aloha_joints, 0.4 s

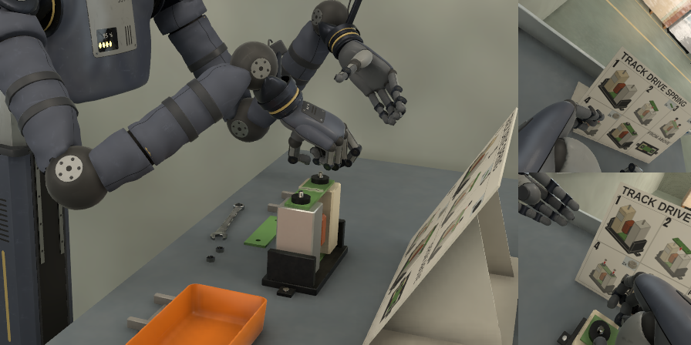R joints 43 17 -38 103 40 -82 37, 554 -1 159, -11 32 -94, 95 32 0, 24, tips 17 20 106, 16 74 108, 6 43 74, -10 40 66, -22 39 59. L joints 27 14 -2 118 40 -87 88, 577 125 264, 27 -90 -33, -80 -40 44, 96, tips 15 12 123, 21 -106 124, 4 -106 125, -13 -107 122, -28 -104 102. Torso joints 721. Base. Camera 1103 -1195 585, -46 83 -32, 87 50 3
[0.478, 0.237, -0.039, 2.053, 0.694, -1.514, 1.536, 1.00, 0.015, 0.012, 0.123, 0.021, -0.106, 0.124, 0.004, -0.106, 0.125, -0.013, -0.107, 0.122, -0.028, -0.104, 0.102, 0.754, 0.289, -0.672, 1.793, 0.697, -1.438, 0.648, 0.25, 0.017, 0.020, 0.106, 0.016, 0.074, 0.108, 0.006, 0.043, 0.074, -0.010, 0.040, 0.066, -0.022, 0.039, 0.059, 0.721, 0.000, 0.000, 0.000]

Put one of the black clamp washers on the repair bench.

[0.478, 0.237, -0.039, 2.053, 0.694, -1.514, 1.536, 1.00, 0.015, 0.012, 0.123, 0.021, -0.106, 0.124, 0.004, -0.106, 0.125, -0.013, -0.107, 0.122, -0.028, -0.104, 0.102, 0.717, 0.298, -0.683, 1.787, 0.676, -1.395, 0.637, 0.25, 0.017, 0.020, 0.106, 0.017, 0.074, 0.107, 0.006, 0.043, 0.074, -0.010, 0.040, 0.066, -0.021, 0.039, 0.059, 0.721, 0.000, 0.000, 0.000]
